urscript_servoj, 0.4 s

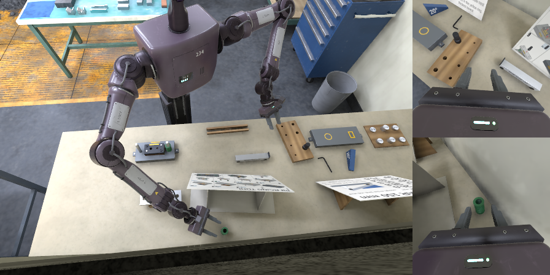R joints 71 45 -121 70 13 6 -93, 663 -216 918, 68 50 -54, 59 -81 0, 46. L joints 46 93 -88 133 -7 -43 -82, 421 320 1000, 67 5 -74, 8 -100 0, 45. Torso joints 860. Base. Camera 699 -312 1922, -39 27 -88, 55 84 2
servoj([1.2426, 0.7879, -2.1101, 1.2246, 0.2290, 0.1102, -1.6197]) # right
rq_move(148) # right
servoj([0.7951, 1.6248, -1.5418, 2.3273, -0.1182, -0.7513, -1.4351]) # left
rq_move(151) # left
set_torso([0.860])
set_base([0.000, 0.000, 0.0000])

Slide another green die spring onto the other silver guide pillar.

servoj([1.2325, 0.7643, -2.1037, 1.1969, 0.2280, 0.1123, -1.6135]) # right
servoj([0.7955, 1.6243, -1.5415, 2.3263, -0.1194, -0.7506, -1.4343]) # left
